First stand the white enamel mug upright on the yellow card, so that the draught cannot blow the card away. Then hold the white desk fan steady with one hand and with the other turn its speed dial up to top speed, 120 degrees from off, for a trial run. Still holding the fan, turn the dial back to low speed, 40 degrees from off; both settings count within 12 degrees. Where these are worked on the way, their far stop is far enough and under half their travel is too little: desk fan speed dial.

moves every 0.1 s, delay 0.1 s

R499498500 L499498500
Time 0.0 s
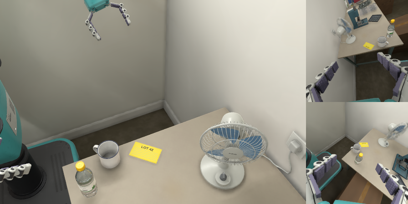C547 R413643341546568558579498439116e352546384 L462640473550561439415519450116e346551477

R499501500 L499501500
R499507500e500509500 L499507500e501509500
R499517500e500518500 L499517500e501518501
R499526501e501526498 L499526500e502526501
R499531501e501528496 L499531501e503530501
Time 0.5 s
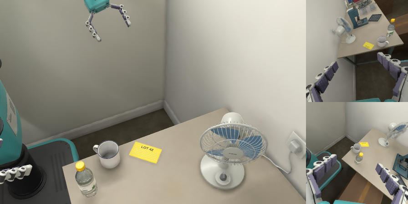C547 R413647340546568558579498439116e352550384 L462643473550561439415519450116e347555477

R499531501e501529497 L498531501e503530501
R498530500e501529498 L498530501e502530501
R498528500e500529499 L498528500e501529500
R498525500e499529501 L499525500e500529500
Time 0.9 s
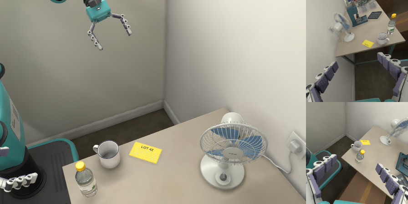C547 R413657341546568558579498439116e353559383 L462654473550561439415519450116e347565477

R499519500e498528506 L499519500e497526499
hold
hold
hold
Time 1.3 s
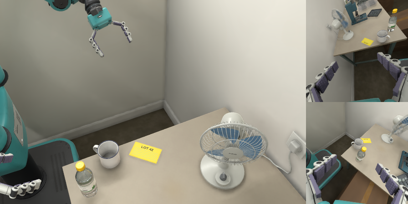C547 R413663341546568558579498439116e352566385 L462660473550561439415519450116e346571477

hold
L498503494500499501500
L497506486501498503500
L494512470503497505500
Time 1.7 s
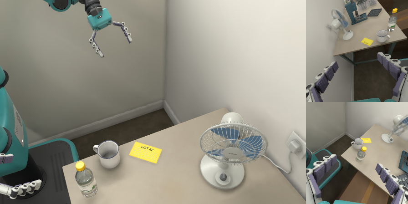C547 R413663341546568558579498439116e352566384 L462660472550562439415519450116e346571476

L491517457504496508500
L489523446505494510500
L488525441506493511500
L488526438506493511500
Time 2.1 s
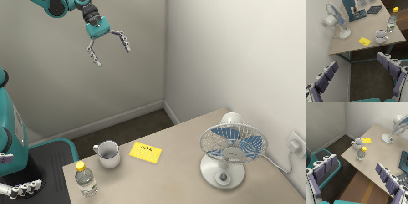C547 R413663340546568558579498439116e352566384 L460666459547568444417513446116e344570471

L488526437506493511500
L488526437506492511500
L487526437506492511500
L487526437507492511500
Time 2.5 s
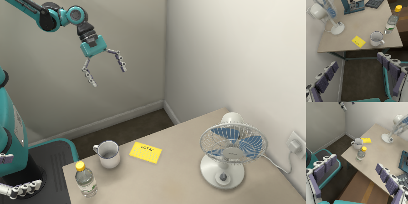C547 R413663340546568558579498439116e352566384 L456675439542577453420507440116e345570465

L487526438507492511500
L488527438507492511500
L489528438506491510500
L490531439506491510500
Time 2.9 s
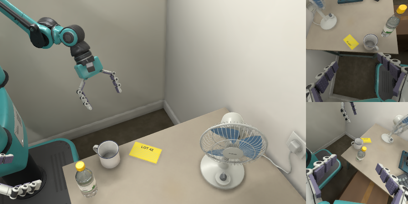C547 R413663340546568558579498439116e352566385 L453684419536585463425503434116e350572458

L492534441507491510500
L495538447507492509500
L499541454506493507500
L502537468504495505500
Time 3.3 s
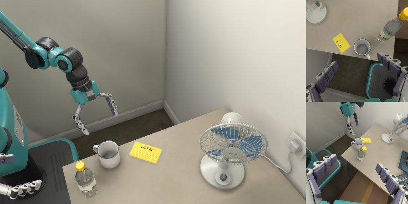C547 R413663340546568558579498439116e352566385 L451696401530591473432501427116e359577448

L504529481502497503500
L502517492
L501508497
hold
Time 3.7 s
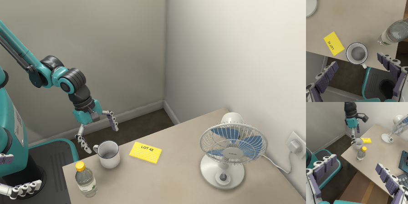C547 R413663340546568558579498439116e352566385 L452705394528593476435500424116e365582443

hold
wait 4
L498497501
L498496501
hold
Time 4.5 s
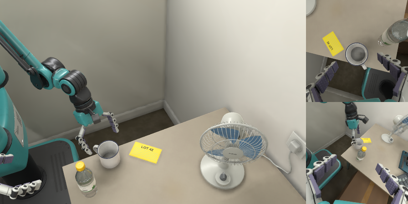C547 R413663340546568558579498439116e352566385 L453705394528593476435500424116e365582443

hold
hold
L501506498
L504514496
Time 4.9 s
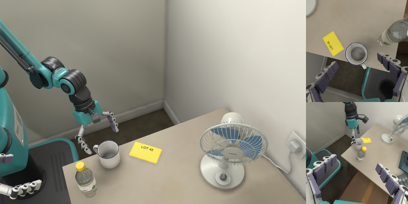C547 R413663340546568558579498439116e352566385 L452705394528593476435500424116e365582443

L508526493
L510534491
L510533492
L508528493
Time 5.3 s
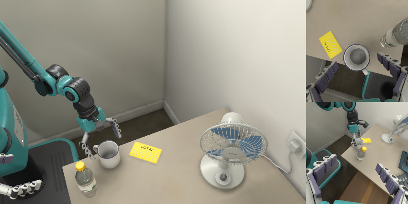C547 R413663340546568558579498439116e352566385 L455715391528593476435500424116e372589439

L505518496
L502511497
hold
hold
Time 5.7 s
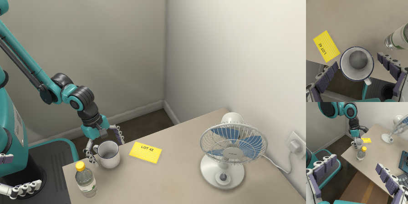C547 R413663340546568558579498439116e352566385 L457720390528593476435500424116e375592437

hold
L500499501500500500460
L500499501500500500460
L500498501500500500460
L499498500500500500460
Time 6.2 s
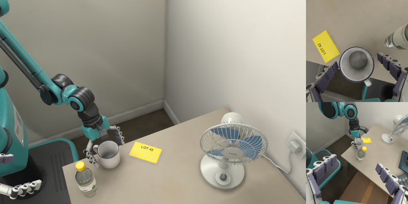C547 R413663340546568558579498439116e352566385 L457720390528593476435500424105e376593437

L499498500500500500460
L499498500500500500460
L499498500500500500490
L499498500500500500490
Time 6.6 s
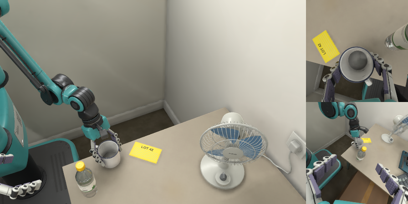C547 R413663340546568558579498439116e352566385 L457720390528593476435500424074e376593437

L499497501500500500490
L500491501
L502484502
L503478502
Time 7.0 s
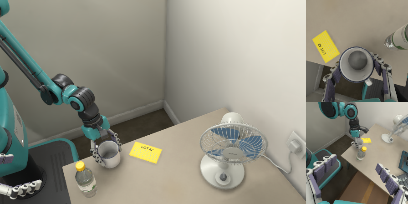C547 R413663340546568558579498439116e352566385 L457719390527593476435500424074e375592437

L503476502
L502481501
hold
hold
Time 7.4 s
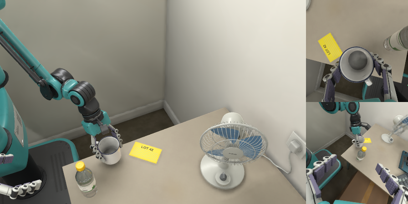C547 R413663340546568558579498439116e352566385 L458713391527593476435500424074e373589439

hold
hold
L506497502500499499500
L515496505500498499500
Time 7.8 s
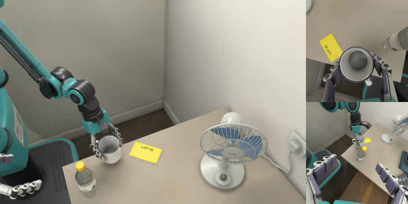C547 R413663340546568558579498439116e352566385 L459713391528593476435500424074e372589439

L532494509500496500500
L547493514500494500500
L560492517500492500500
L565494519500492499500
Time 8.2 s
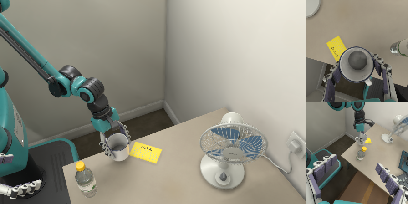C547 R413663340546568558579498439116e352566385 L471711394528593478439500421074e377593440

L561502518499492499500
L552512515499493499500
L535520511
L520522506500497499500
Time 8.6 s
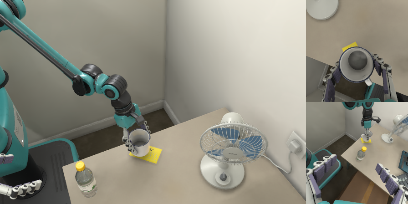C547 R413663340546568558579498439116e352566385 L489714399530593480445499416074e386602441

L508518503
L502511501
L499505501
hold
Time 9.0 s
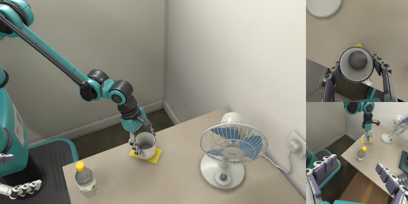C547 R413663340546568558579498439116e352566385 L491719400531593480446500416074e389606441

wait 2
L499498500500500500540
L499498500500500500540
L499498500500500500540
L499498500500500500540
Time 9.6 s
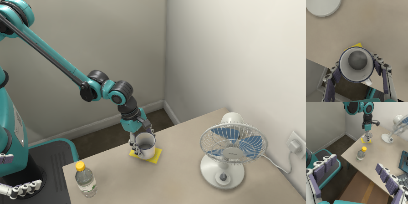C547 R413663340546568558579498439116e352566385 L491720400531593480446500416082e389606441

L499498500500500500525
hold
R499499501 L499497501
R503500501499498498500 L497491502500501499500
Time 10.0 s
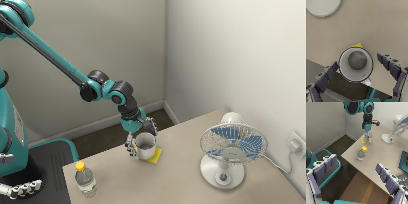C547 R413663340546568558579498439116e352566385 L491720400531593480446500416116e389606441

R508501502497496496500 L495482504500502498500
R517504503494492493500 L493469507501505494500
R525506504492488490500 L494458509502509489500
R532508505490485488500 L500454509504513485500
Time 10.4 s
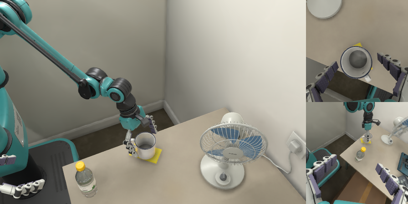C547 R417664341546568558582492444116e353566382 L490714401533592480444502417116e385600443

R536509505488483486500 L508455508505516482500
R538510505488483486500 L517459507506516480500
R539510505488483485460 L523463506507516480500
R539510505488483485460 L527466505508516479500
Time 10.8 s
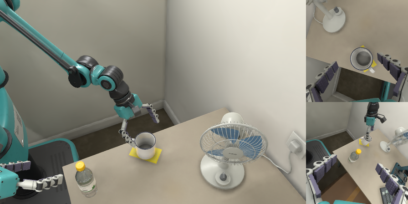C547 R428668342545568558589475461116e357566376 L493701403546586478433518428116e379593445

R539510504488483485460 L530469504508516479500
R539510505487483485460 L533471503509515479500
R539510505488482485460 L534473503509514479500
R539510505488482485467 L536475503510513479500
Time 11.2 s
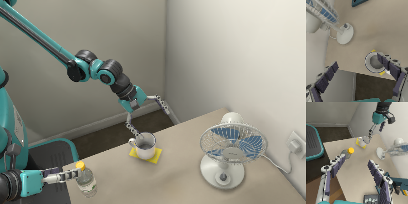C547 R441672344545569557589457483067e363567370 L503692404560576477428539443116e379592446

R539510505488482485500 L536477503510513479500
R539510505488483485500 L537478502511512479500
R538510505488483485500 L538478502512512479500
R538510505488483485500 L538479501513511479500
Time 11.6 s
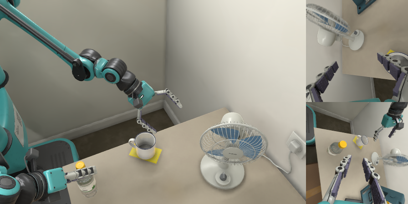C547 R453675345544569558582442506037e371570365 L514685405572565475432561459116e381595447

R538510505488482485500 L538480501513511479500
R539510505488482485500 L538481500513510479500
R539510505488482485500 L539482500513509479500
R539510505488482485500 L539483500514508478500
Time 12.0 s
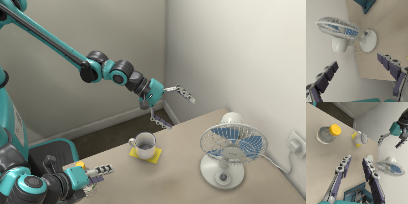C547 R466679347544569557568433529037e379573361 L527679405582551474443579477116e386600446

R538510505488482485500 L540485499514508478500
R538510505488482486500 L542489497515507479500
R538510505488483486500 L543493495514506480500
R539510505488483486500 L538498493511504485500
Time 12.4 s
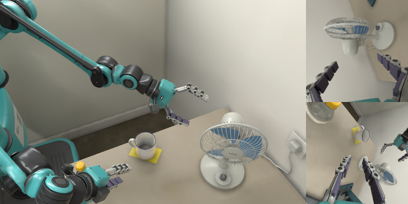C547 R478683348543570557549429550037e387577358 L540675405590536474462592495116e393610446

R539510505488482485500 L530501494507502489500
R539509505488482485500 L518501496
R539509505489482485500
R538509505489482485500
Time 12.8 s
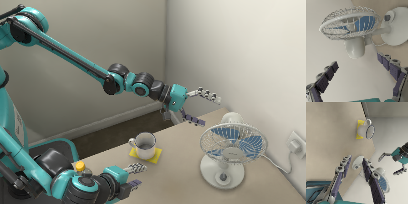C547 R491687350543570557526430567037e396582357 L550676403593528474472596504116e397618444

R538510505489482485500
R538510505488482485500 L499498500
R539510505488482486500
R539510505488482486500
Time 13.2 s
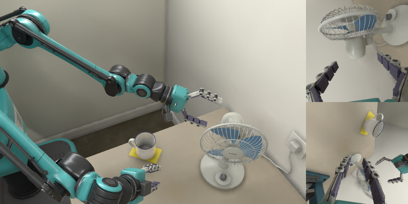C547 R503691351543570557501437577037e404588355 L550676403593527474473596504116e397619444

R539510505489482486500
R539510505489482485500
R539510505489482485500
R538509505488482485500
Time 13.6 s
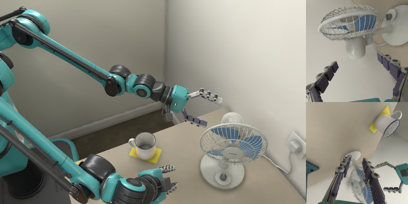C547 R516694353542571557476448582037e412595355 L550676403593527474473596504116e397618444

R538510505488482485500
R538510505488482485500
R539511506489482486500
R538511506489482486500 L499498500
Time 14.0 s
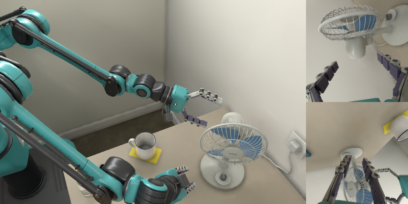C547 R528698354542571556452464580037e419603355 L550676403593527474473596504116e397618444

R538512507489482486500
R539513509489482485500
R540515510489482485500
R543519513489483486500
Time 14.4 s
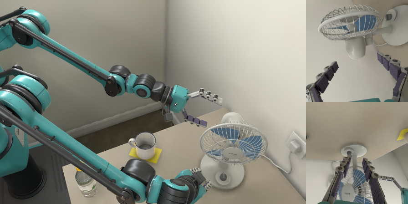C547 R541703357541572556433482572037e427614355 L550676402593527474473596504116e397618444

R543523517490485487500
R535523517493489490500
R523520516495493494500
R512512511
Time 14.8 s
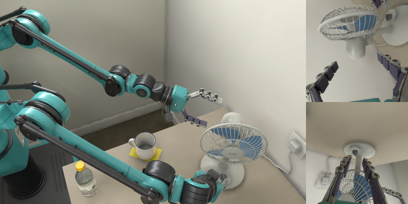C547 R554710361541572556421498561037e433629357 L550676402593527474473596504116e397618444

R504506506499499498500
hold
R499499501
hold
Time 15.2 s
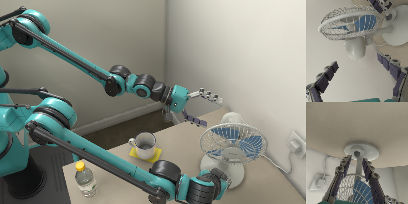C547 R556713363541572556420500559037e434631357 L550676402593527474473596504116e397618444

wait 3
R499497501
R498495501
hold
hold
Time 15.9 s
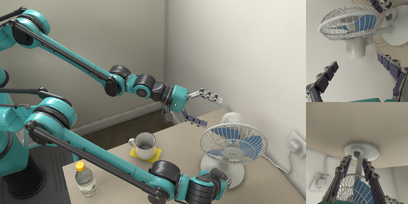C547 R556713363542572556420500560037e434630358 L550676402593527474473596504116e397618444

hold
hold
R501501502501500499500 L505500499500501499500
R503504505502500499500 L513502496
R506509509503500498500 L524505493500501497500
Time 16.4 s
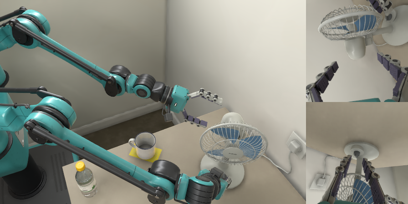C547 R556713364542571556420500560037e434631358 L551676402593527474473596504116e398620444

R508512511504500497500 L531507490500501497500
R508512511 L530507490
R506510509502500498500 L524505492
R504506507 L515503495
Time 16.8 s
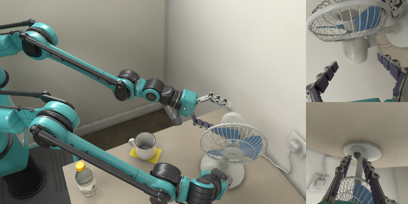C547 R559717367543568559420500560037e436636358 L560679399593525473475597504116e402636443

R502503505 L508501497
hold
hold
hold
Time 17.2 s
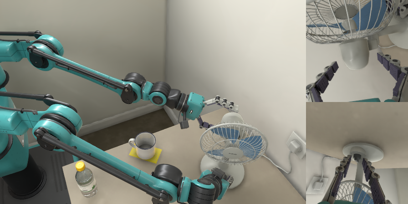C547 R560719368544568559420500560037e436638359 L564680398593525473476597504116e403641443

L499497500500500499460
L499497501500500499460
L499497501500500499460
L498498501500500500460
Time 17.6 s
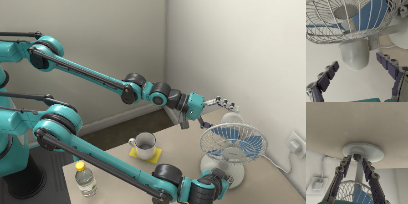C547 R560719368544568559420500560037e436638359 L564680398593524473476597504093e403642443

L498498501500500500460
L499499500500500500490
L499498500500500500490
R499498500500500500463 L499498500500500500490
hold
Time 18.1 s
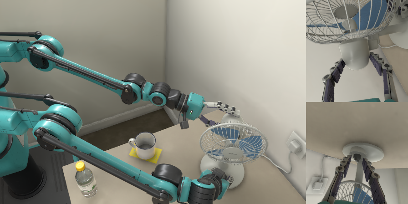C547 R560719368544568559420500560037e436638359 L564680398593523473477597504077e403641443

hold
hold
hold
hold
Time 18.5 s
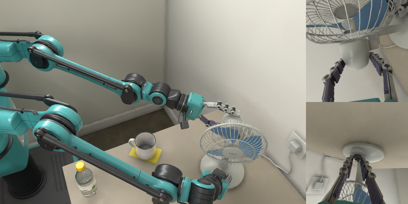C547 R560719368544568559420500560023e436639358 L564680398593523473477597504076e403641443

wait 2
R498498501501503499500
R498498501502506499500
R498499501503512497500
R498499501503517497500
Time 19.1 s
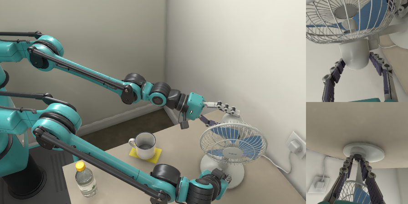C547 R560719368548566558423500564023e436635359 L564680398593523473477597504076e403641443

R497499501504521496500
R497499502504524495500
R497499502504525495500
R497499502504525494500
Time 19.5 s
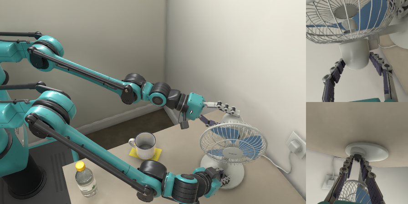C547 R559719368564561546441501581023e433625361 L564680398593523473477597504076e403642443

R498499502504525494500
R498499502503525494500
R498499502503525494500
R498500502502525494500
